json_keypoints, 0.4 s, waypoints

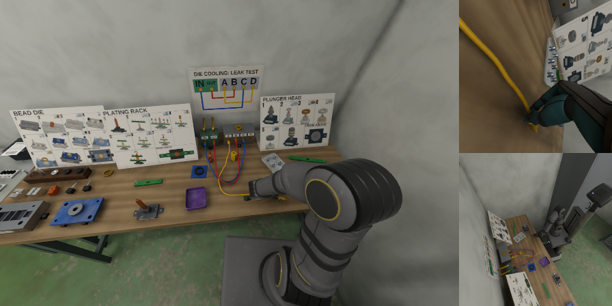R 353 -26 24, -19 -48 -85, 96 -26 -7, 0, tips 12 33 106, 13 49 107, 6 37 55. Base. Head 3 47. Camera 19 164 660, 68 4 -74, 6 -100 0
{"arm": {"points": [375.7, 31.9, 126.3, 342.9, -23.3, 24.5, 362.2, -28.5, 23.0], "thumb": [12.4, 32.9, 105.6], "index": [13.0, 49.1, 106.8], "middle": [5.7, 36.9, 54.7]}, "base": [0.0, 0.0, 0.000], "head": [0.060, 0.827]}

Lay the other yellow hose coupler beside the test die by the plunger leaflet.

{"arm": {"points": [389.2, 41.8, 142.1, 367.9, -19.0, 40.3, 387.8, -20.3, 38.9], "thumb": [13.4, 42.0, 103.6], "index": [15.0, 39.2, 103.9], "middle": [5.7, 36.9, 56.7]}, "base": [0.1, 0.0, 0.000]}
